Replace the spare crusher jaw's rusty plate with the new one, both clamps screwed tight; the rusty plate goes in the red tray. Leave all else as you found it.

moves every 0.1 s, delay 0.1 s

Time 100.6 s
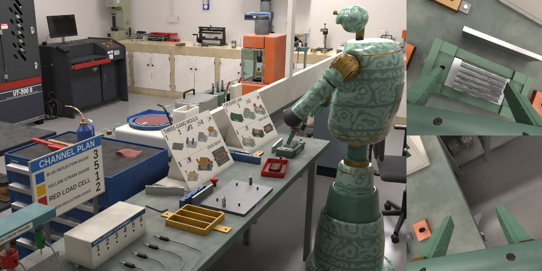C517 R663684948468590528567500574066e739606964 L612699872470594517521489597096e603647794

L485505468504461485500
L485505469502462486500
L485504469501462487500
L485504468500461488500
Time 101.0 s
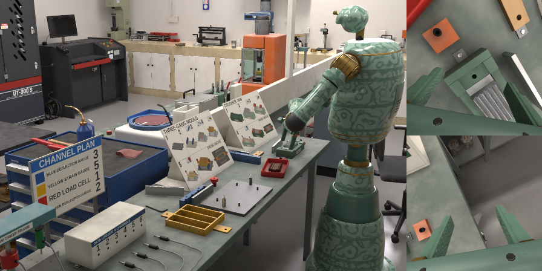C517 R663684948468590528567500574066e739606964 L604701857486599508455486588096e603648781

L485505468498461488500
L485505469496461489500
L488503477497470492500
L494501489498485496500
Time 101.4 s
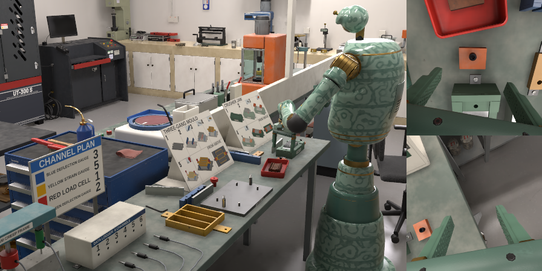C517 R663684948468590528567500574066e739606964 L598703845499600501414499551096e602646772

hold
L501499500
hold
L500508500500501501470
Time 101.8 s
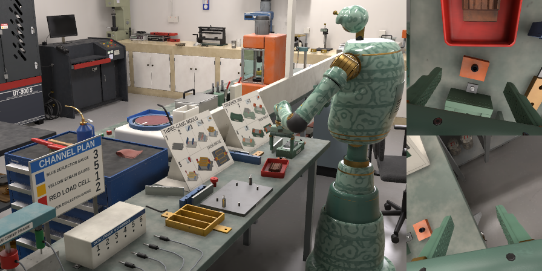C517 R663684948468590528567500574066e739606964 L597703844500600500412500548096e602645772

L500523500
L501530500500501500500
L500526500
L500516500
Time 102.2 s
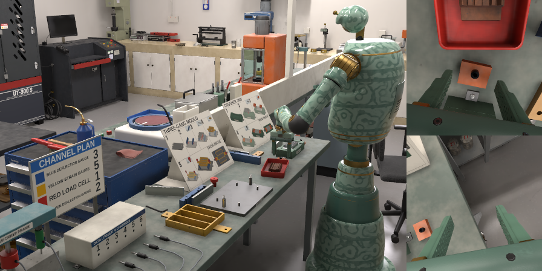C517 R663684948468591528567500574066e739606964 L597712844500600499413500549066e606648773

L500506499
L500501499
hold
hold
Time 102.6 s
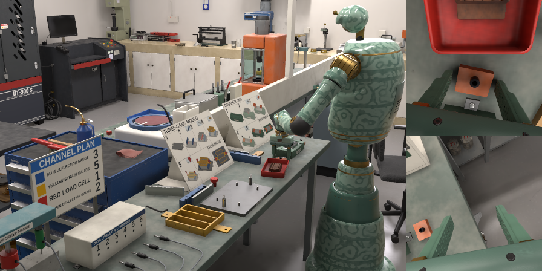C517 R663684948468590529567500574066e739606964 L597715844500600500413500550066e606649773

L500499500500500500460
L500499500500500500460
L500500500500500500460
L500500500500500500490
L500494500500500500490
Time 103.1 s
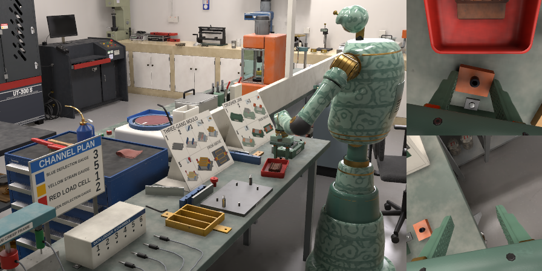C517 R663684948468590529567500574066e739606964 L597715844500600500413500550050e606649773

L500483500500500500490
L500471501
L502461503
L506464512500500500500
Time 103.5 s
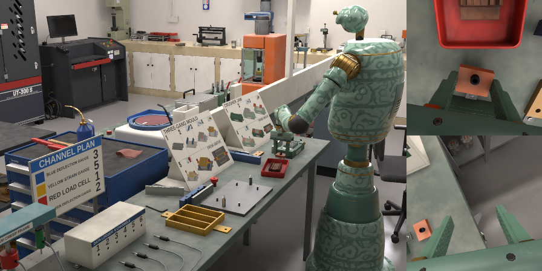C517 R663684948468590529567500574066e739606964 L598702845499600500413499549050e603646772

L512477526
L518489537
L519495541
L517501534
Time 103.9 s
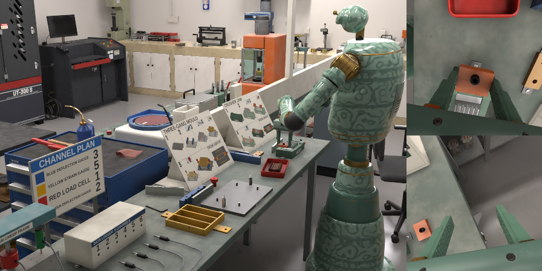C517 R663684948468591529567500574066e739606964 L605698861500600500413500550050e601646786

L512508522
L506510511
L502505504
hold
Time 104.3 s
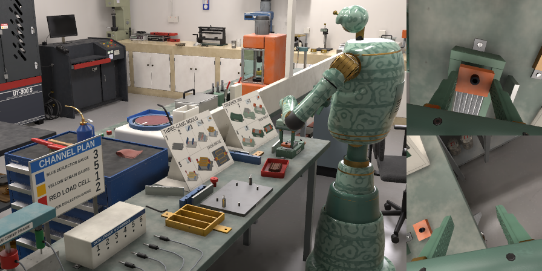C517 R663684948468590529567500574066e739606964 L608701865500600500413500549050e604648793

hold
hold
L500502500500499500500
L500504500
L500505500
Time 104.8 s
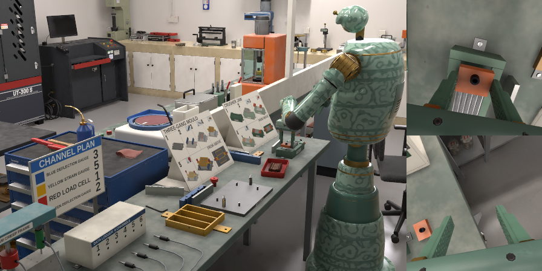C517 R663684948468590529567500574066e739606964 L607703865500600500413500549050e604649793

L500505500
L500505500
L501504500
L501503500
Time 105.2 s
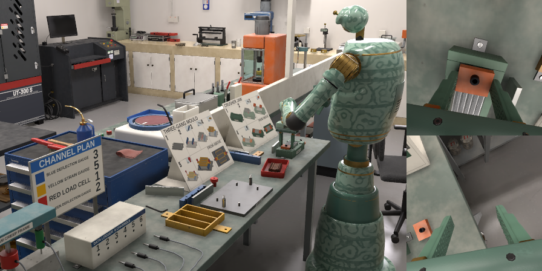C517 R663684948468591529567500574066e739606964 L608705865500600500413500549050e605649793

L500502499
L500502499
L500502500
hold
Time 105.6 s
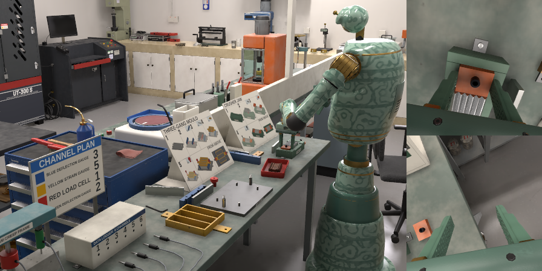C517 R663684948468590529567500574066e739605964 L608706865500600500413500549050e605649793

hold
L500501500500500500510
L500501500500500500508
hold
hold
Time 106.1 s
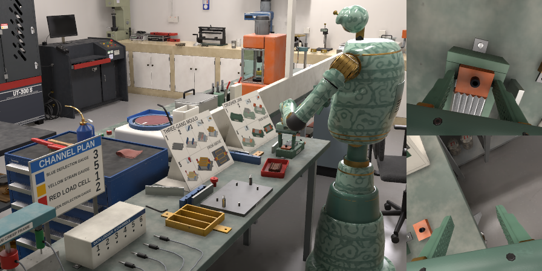C517 R663684948468590529567500574066e739606964 L607706865500600500413500549058e605650793

L500499499
L500494499
L500489499500498500500
L498491497500494500500
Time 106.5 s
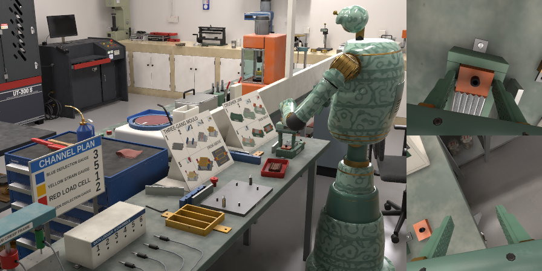C517 R663684948468590528567500574066e739606964 L607704865500600500412500548058e605649793

L497496495500491500500
L498498496500493500500
L500499499
hold
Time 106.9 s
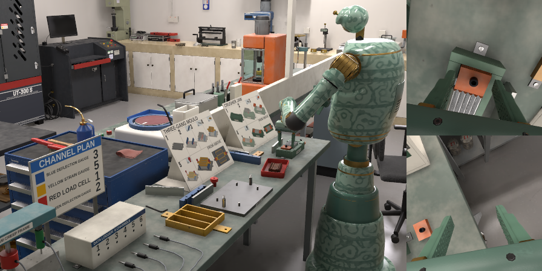C517 R663684948468590529567500574066e739606964 L607703864500600500408500540058e604649791

hold
L500500500500500500460
L500500500500500500460
L500499500500500500460
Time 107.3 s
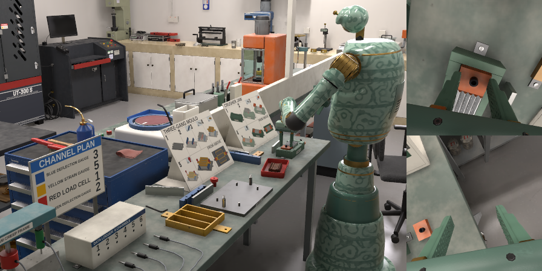C517 R663684948468590529567500574066e739606964 L607703864500600500408500540016e604649791

hold
hold
hold
L500499500500504501500
L500499500500523500500
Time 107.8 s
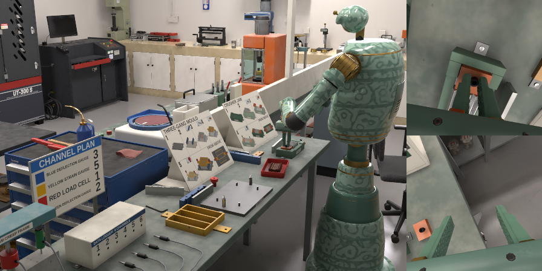C517 R663684948468590529567500574066e739606964 L607703864500600500409500540012e604649792

L500499500500543500500e496497500
L500500500500553500500
L500500499500555500500
L500500499500555500500
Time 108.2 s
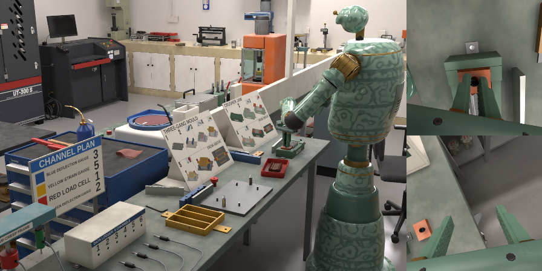C517 R663684948468590529567500574066e739606964 L607703864500600500451500587012e602647792

L499500499500555500500
L499500500500555500500e496496500
L499500500500555500500
L500500500500554500500
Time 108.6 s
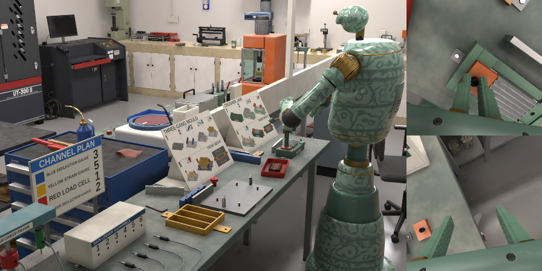C517 R663684948468590529567500574066e739606964 L607703864500600500531500595012e599644792

L500500500500554500500
L500500499500555500500e496497500
L500500499500555500500
L500500499500555500500
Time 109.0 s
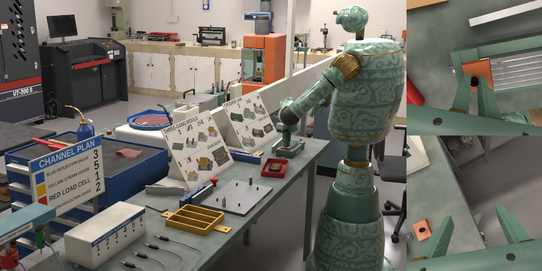C517 R663684948468591528567500574066e739606964 L607703864500600500591500542012e597643792

L500500499500555499500
L500500499499555499500
L500500499499551500500e498497501
L500500499500532500500
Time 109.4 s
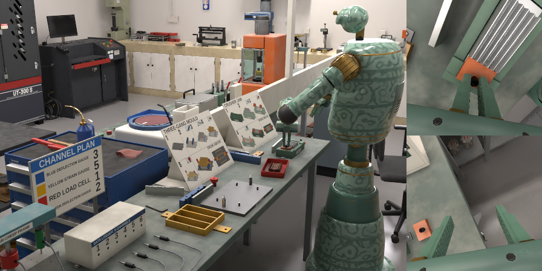C517 R663684948468590529567500574066e739606964 L607703864500600500593500462012e595640793

hold
L500500499500502500500
hold
hold
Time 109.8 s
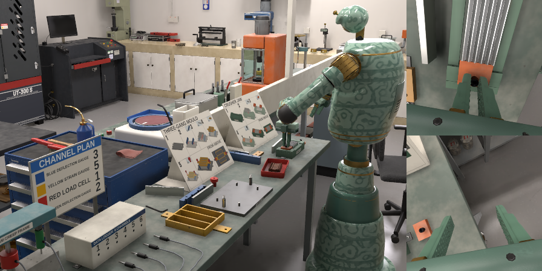C517 R663684948468591528567500574066e739606964 L607703864500600500584500445012e595640793

L500500499500476500510
L500500499500453500509
L500499500500444500500
L500499501500444500500
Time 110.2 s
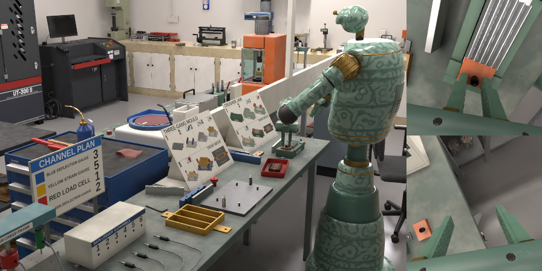C517 R663684948468590529567500574066e739606964 L607703863500600500599500487021e596641792

L501500500500445501500e506507500
L500500500500445501500
L500500500500444500500
L500499500500444500500
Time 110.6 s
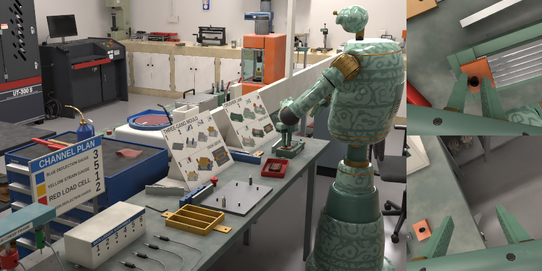C517 R663684948468590529567500574066e739606964 L607703864500600500576500565021e598644792

L501499500500445500500
L500500500500445500500e508506500
L500500500499444501500
L501500500499444501500
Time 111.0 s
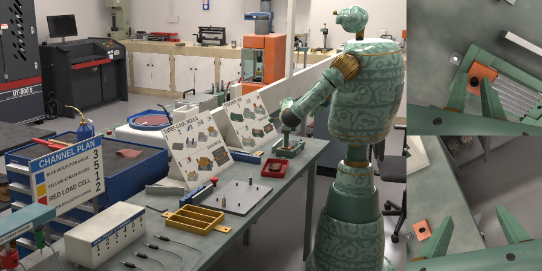C517 R663684948468590529567500574066e739605964 L606703864500600500503500600021e601646792

L501500500500445500500
L500499500500445500500
L500499500500444500500e508508499
L500500500500444501500
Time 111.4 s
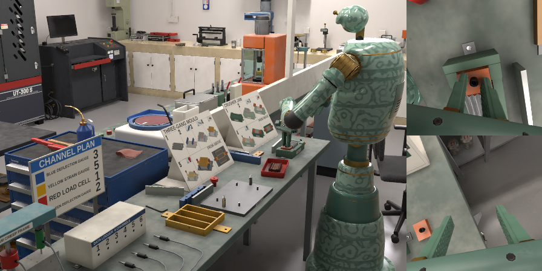C517 R663684948468591528567500574066e739606964 L607703864500600500428500569021e604648792

L500500500500445501500
L500499500500445500500
L500500499500444500500
L500500500500444500500
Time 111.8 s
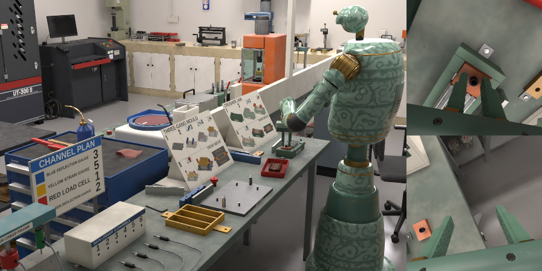C517 R663684948468590529567500574066e739606964 L607703864500600500402500482021e607651791

L500499500500444500500e512508501
L501499500500445500500
L501500500500445501500
L500500500500444501500
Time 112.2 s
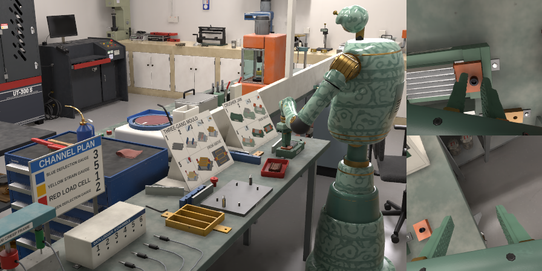C517 R663684948468590529567500574066e739606964 L607703864500600500439500421021e612654792

L500500500500444500500
L500499500500445500500
L500500500500445500500
L500499500500448501500
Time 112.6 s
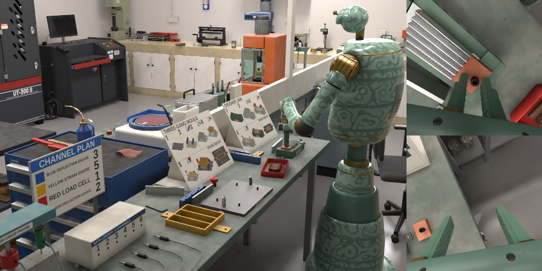C517 R663684948468591528567500574066e739606964 L607703864500600500518500402021e617657793

L500499500500467501500
hold
L500500500500499500500
hold
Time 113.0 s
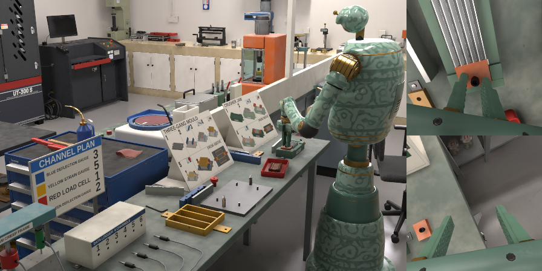C517 R663684948468590528567500574066e739606964 L607703864500600500554500416021e620658793

L500500500500504500479
L500500500500524500500
L500500499500544500500
L500499500500554500500
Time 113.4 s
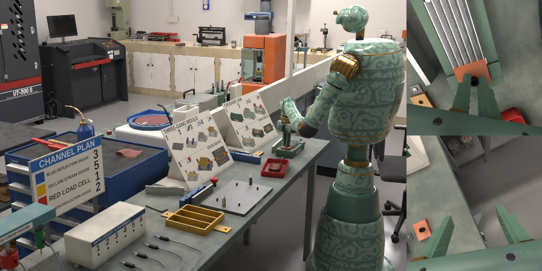C517 R663684948468590529567500574066e739606964 L607703863500600499533500406012e617657793

L500499500500556500500
L500500500500556500500
L500500500500555500500
L500500500500555499500e490494499
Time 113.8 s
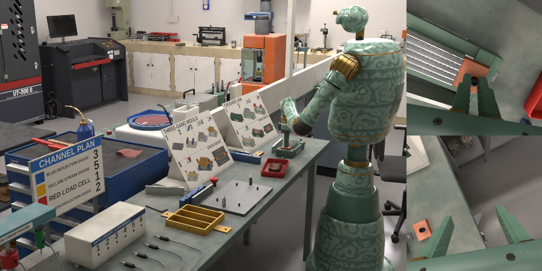C517 R663684948468590529567500574066e739606964 L607703864499600500452500412012e611653792

L500500500500556499500
L500500500500556500500
L500500500500555500500
L500500500500555500500
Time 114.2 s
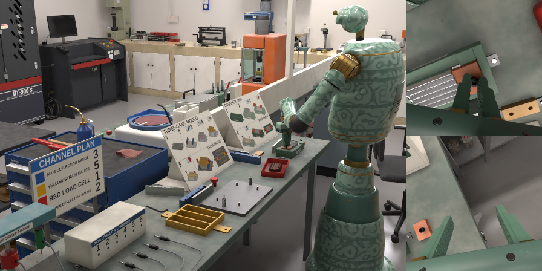C517 R663684948468590529567500574066e739606964 L607703864500600500403500477012e606650791

L500500500500556500500e494495500
L500500500500556500500
L500500500500556500500
L500500500500555500500
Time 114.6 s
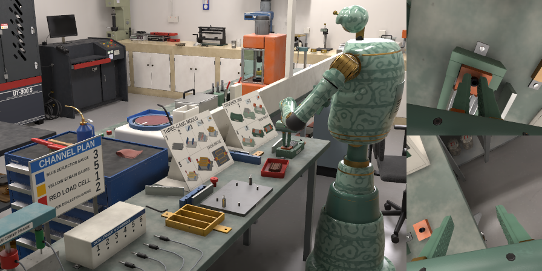C517 R663684948468590529567500574066e739606964 L607703864500600500418500557012e603648792

L500500500500555500500
L500500499500556500500e495496500
L500500499500556500500
L500500500500555500500
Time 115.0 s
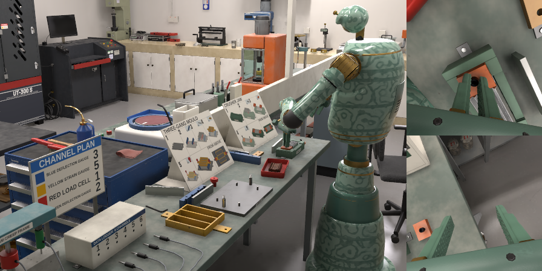C517 R663684948468591528567500574066e739606964 L607703864500600500487500599012e600646792

L500500500500555500500
L500500500500556500500
L500500499500556500500e497496501
L500500499500555500500
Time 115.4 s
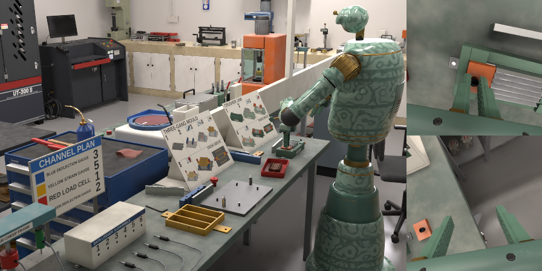C517 R663684948468590529567500574066e739606964 L607703864500600500565500576012e598643792

L500500499499555500500
L500500499499556499500
L500500499500556499500e497497501
L500500499500555500500
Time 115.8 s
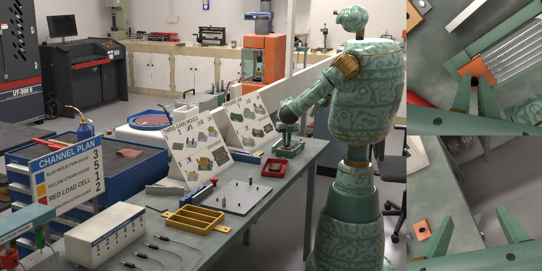C517 R663684948468590529567500574066e739606964 L607703864500600500600500502012e596641793

L500500499500551500500
L500500499500532500500
L500500499500512500500
hold
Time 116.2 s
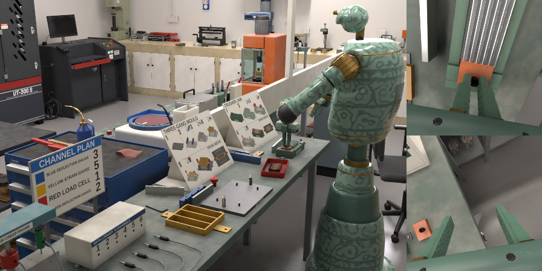C517 R663684948468590528567500574066e739606964 L607703864499600500584501446012e595640793

hold
L500500499500476500510
L500500499500453500509
L500500500500445500500e505506499
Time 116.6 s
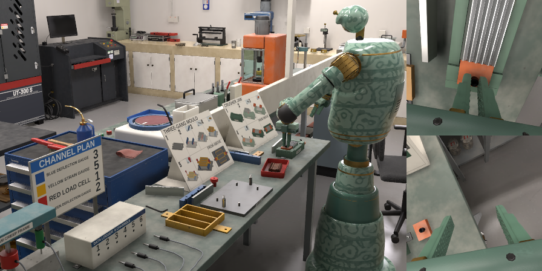C517 R663684948468590528567500574066e739606964 L607703863500600500597500476021e596640792

L500500501500444500500
L500500500500444500500
L500499500500445500500
L501499500500445500500
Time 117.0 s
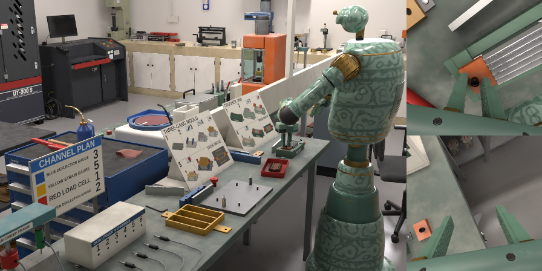C517 R663684948468590528567500574066e739606964 L606703864500600500588500548021e597643792

L501500500500444501500e507507500
L500499500500444501500
L500499500500444500500
L500500500500445500500
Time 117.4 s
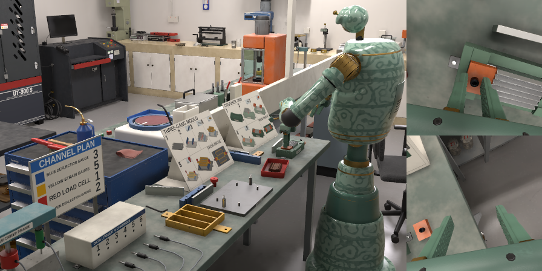C517 R663684948468590529567500574066e739606964 L607703864500600500523500597021e600645792

L500500500499445500500
L500500500500444500500e508507500
L501500500500444501500
L501500500500444500500
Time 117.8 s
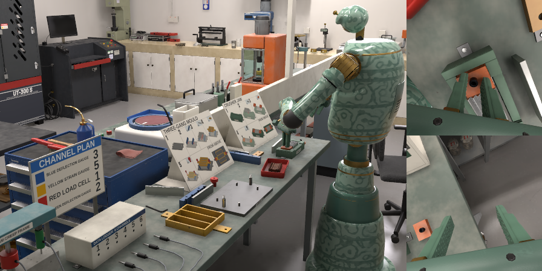C517 R663684948468590529567500574066e739606964 L607703864500600500443500582021e603648791

L500499500500445500500
L500499500500445500500
L500500500500445500500e509508501
L500500500500444500500
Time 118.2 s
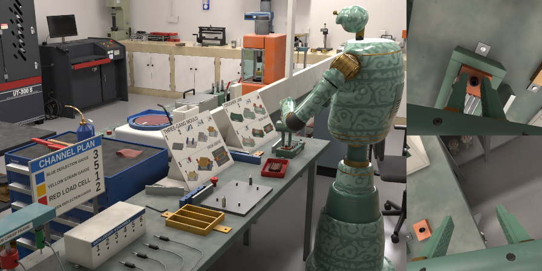C517 R663684948468591528567500574066e739606964 L607703864500600500401500514021e606650791

L500500499499444500500
L500499500500445501500
L500500500500445501500
L500499500500444500500
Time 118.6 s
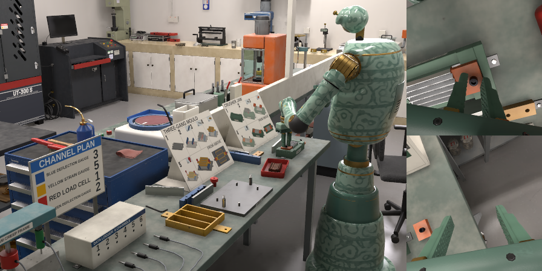C517 R663684948468590529567500574066e739606964 L607703864500600500424500436021e610653792

L501500500500444500500e515508502
L500500500500445500500
L500500500500445500500
L500499500500444501500
